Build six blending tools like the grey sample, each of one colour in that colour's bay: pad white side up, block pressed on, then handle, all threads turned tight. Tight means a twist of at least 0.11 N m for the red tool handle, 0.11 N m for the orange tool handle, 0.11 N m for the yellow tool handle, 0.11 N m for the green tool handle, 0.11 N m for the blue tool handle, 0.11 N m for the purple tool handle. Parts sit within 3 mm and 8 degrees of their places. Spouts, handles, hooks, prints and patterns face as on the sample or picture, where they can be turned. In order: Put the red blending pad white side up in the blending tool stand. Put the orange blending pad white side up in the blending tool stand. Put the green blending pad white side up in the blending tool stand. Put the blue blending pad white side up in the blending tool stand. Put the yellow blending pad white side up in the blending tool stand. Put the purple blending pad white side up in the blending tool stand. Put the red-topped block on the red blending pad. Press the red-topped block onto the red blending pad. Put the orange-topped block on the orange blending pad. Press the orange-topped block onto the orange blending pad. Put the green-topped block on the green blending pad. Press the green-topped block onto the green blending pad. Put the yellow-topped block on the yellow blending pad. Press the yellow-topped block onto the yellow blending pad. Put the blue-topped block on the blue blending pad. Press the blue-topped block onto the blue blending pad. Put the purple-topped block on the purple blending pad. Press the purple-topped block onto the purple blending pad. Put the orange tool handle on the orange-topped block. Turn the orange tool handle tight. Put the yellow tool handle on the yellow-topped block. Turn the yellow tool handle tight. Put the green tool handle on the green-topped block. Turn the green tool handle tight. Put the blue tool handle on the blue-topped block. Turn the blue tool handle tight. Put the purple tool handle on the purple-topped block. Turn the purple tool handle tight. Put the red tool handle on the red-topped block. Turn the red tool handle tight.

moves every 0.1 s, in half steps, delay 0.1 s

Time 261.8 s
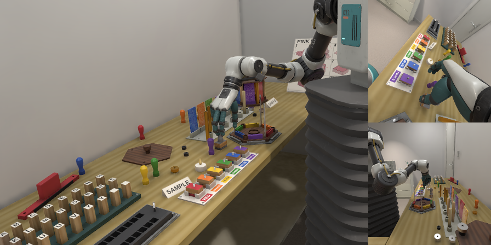C518 R525608564500600500432500427070t515505625i523589625m506593625r490540566l479539559e611573616

R434450578500530500500t500512500i500489500m500488500
R437456582500530500500t500503500i500495500m500489500
R439464587501530503500t500502500i500496500m500495500
R439472593501532503500t500500499m500499500
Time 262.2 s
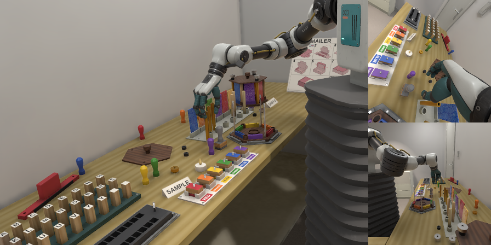C518 R509596584500600500417500445044t515517625i523576626m506576625r490540566l479539559e600542634

R444484597500534500500t500508499i500495499m500498499r500500499l500500499
R447492602500534500500t500502500i500498500r501500500l501500500
R452496604502532501500t501509499i500495499m500494499r500501498l500500499
R457498603502532501500t500498500i500502500m500500501r500500501l500500501
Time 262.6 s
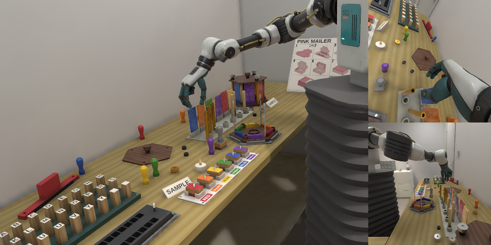C518 R498594605500600500406500466036t515521624i523572625m506574625r490540565l479539559e598538635

R463504604502532501500m500501501
R466512607502534501500
R472518607502532501500
R476522608502532501500
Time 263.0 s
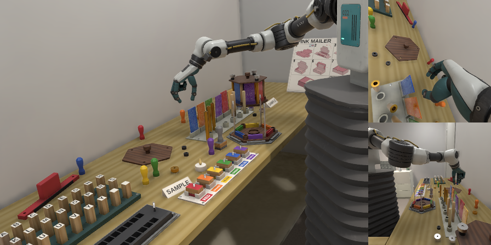C518 R490595628500600500401500490038t515520624i523574625m506573625r490540566l478539560e594547631

R480524610502532501500
R484528609502530501500
R490536600502528501500
R494546587503524499500
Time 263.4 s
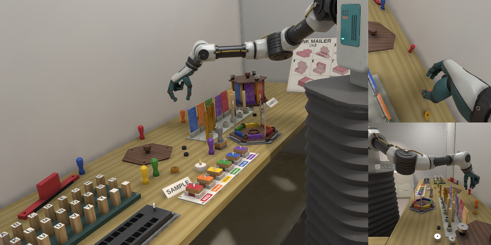C518 R486601652499600499401500512039t515520624i523574625m506574625r490540566l478539560e586553624

R499552555503516499500
R501548520
R502530501
R501510496502500501500
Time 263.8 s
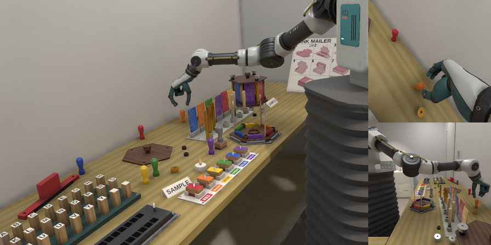C518 R485612662500600499402500522039t515520624i523574625m506574625r490540566l478539560e579557619

hold
hold
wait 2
R503496497
R506494496
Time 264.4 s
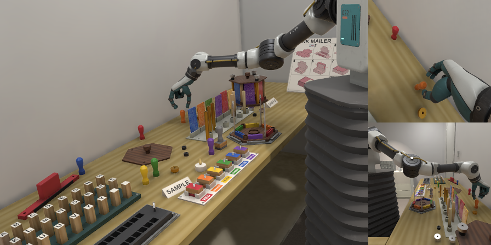C518 R485613662500600500402500522039t515520624i523574625m506574625r490540566l478539560e579557618

hold
hold
hold
R505512498
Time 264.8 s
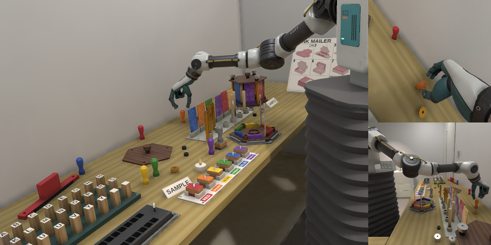C518 R485612662500600500402500522039t515520624i523574625m506574625r490540566l478539560e580557619

R505528498
R503534497
R503528499
R503518497
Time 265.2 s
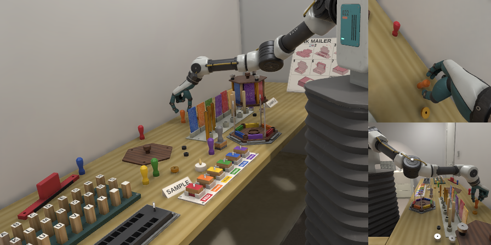C518 R486619662500600500402500522039t515520624i523574625m506574625r490540566l478539560e578559616

hold
hold
hold
Rt500505500i500496500m500495500
hold
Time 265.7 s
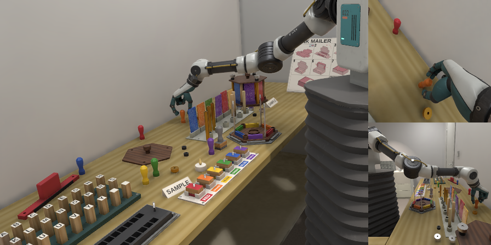C518 R486620662500600500402500522037t515521624i523573625m506573626r490540566l478539560e577560616

Ri500496500m500494499
Rt500503500i500496500m500495499
Rt500503500i500496500m500495500
Rt500503500i500496500
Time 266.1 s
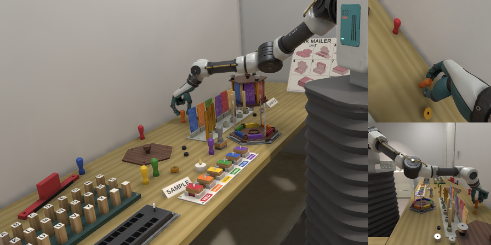C518 R486620662500600500402500522027t515525624i523568625m506566625r490540566l478539560e577560616

Rt500503500i500496500m500496500
Rt500503500i500496500m500495500
Rt500504500i500496500m500495500
Rt500499500i500496500m500501500
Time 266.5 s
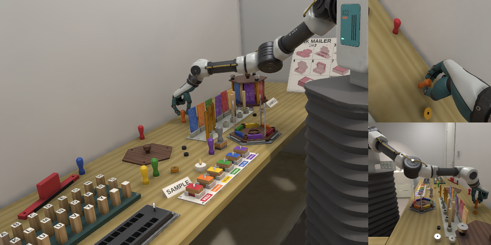C518 R486620662500600500402500522019t515528624i523563625m506561626r490540566l478539560e577560616

Ri500496500m500501500
Rt500506499i500499500m500496499
Rt501517496i499496498m500491497r500500497l501500498
Ri499495498
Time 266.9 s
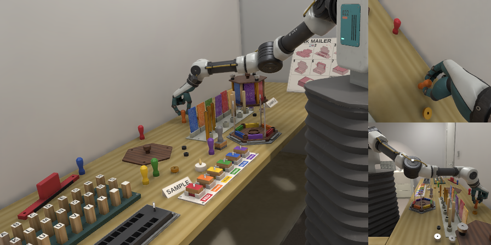C518 R486620662500600500402500522017t515529624i523562625m506560625r490540566l479539559e577560616

Rt501517495i499493497m499492496r500500497l501500497
Rt501517494i499492497m499491496r500500497l501500497
Rt501519494i499491497m499490496r500500497
Rr500500497l500500498
Ri498490497m500490496r500500497l500500498
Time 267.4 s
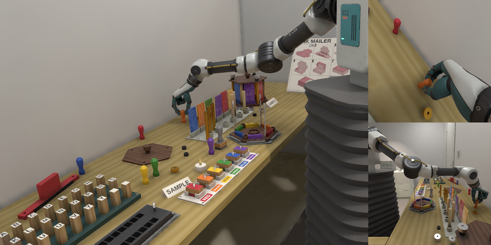C518 R486620662500600500402500522015t515531624i524562625m506560625r490540561l479539555e577560616

R504482495t502520494l500500498
R505456493500498500500t502520493m500489495r500501497l500501498
R506432477499486502500t502521493i499489497l500501498
R511422446499468502500
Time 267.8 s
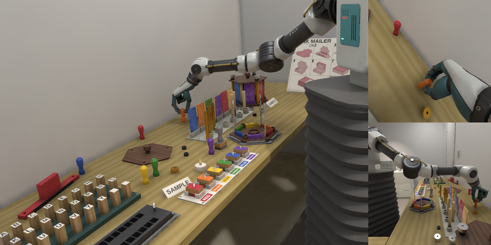C518 R486615661500600500402500520015t516531624i523562625m506560625r490540558l479540553e582558620

R516422419500452500500t502523492i498488496m499488495r500501499l500501499
R520426403500444500500t502525491i498488495m499487494
R520432397500440500500r499501499l500501499
R519436394498438499500r499501499l500501499
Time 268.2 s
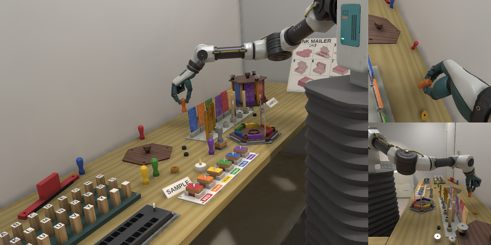C518 R489600645499600501401499486014t516531624i524561625m505559625r490541557l478541552e591547630

R518436396498438499500r500502499
R517436398498438499500
R517440406498442499500
R513448416498450499500
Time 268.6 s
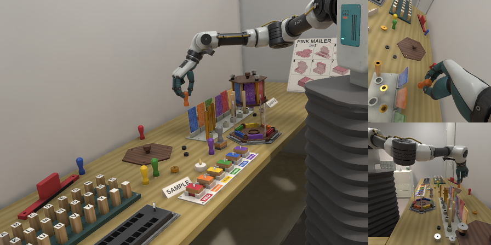C518 R492588624500600500416500445014t516530624i524561625m505559625r490543556l478542551e590541632

R510464442498466499500
R504480470498484499500
hold
hold
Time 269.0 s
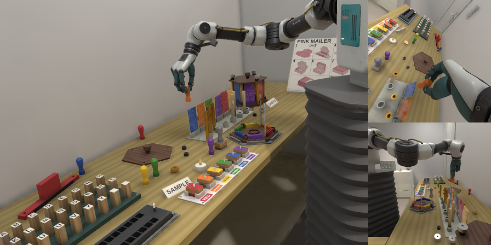C518 R493582614500600500429500429014t516530624i524561625m505559625r490543556l478542551e588543630

hold
R503496499
hold
R503486499e500490500
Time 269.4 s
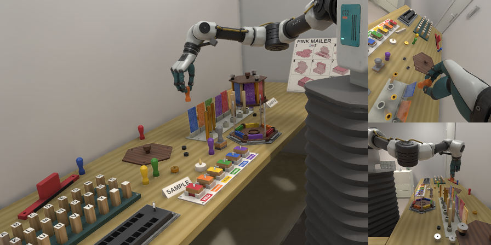C518 R493582614500600499429500430014t516530624i524561625m505559625r490543556l478542551e588542631

R501470498e499478497
R501452498e499464496
R501444496e498458495
R503444497e499456497
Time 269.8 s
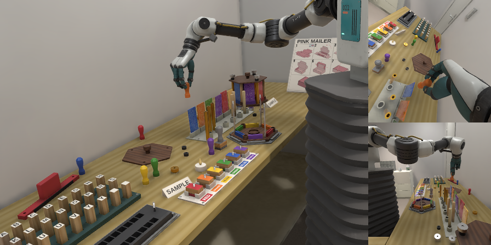C518 R493575614500600499429500430014t516530624i524561625m505559625r490543556l478542551e588536630

R503450499e499460497
R501462498e499466496
R501478498e498476493
R501492498
